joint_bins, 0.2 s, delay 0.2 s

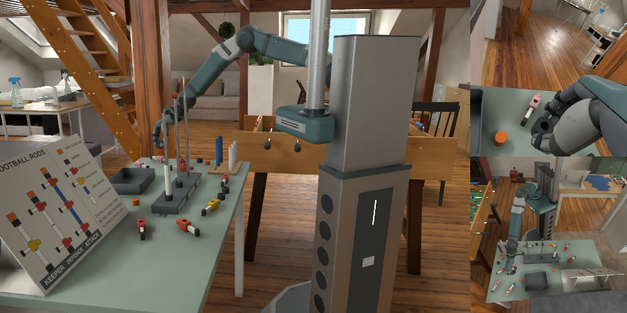R joints -44 64 72 4 25, 567 523 132, -11 25 -96, 92 40 0, 20, tips 15 29 124, 21 64 125, 4 63 126. Torso joints 696. Base. Camera -910 760 504, 89 -36 -28, -37 -93 0

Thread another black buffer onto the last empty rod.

127 105 142 135 128 13 128 128 128 128 128 128 128 128 128 128 128 128 128
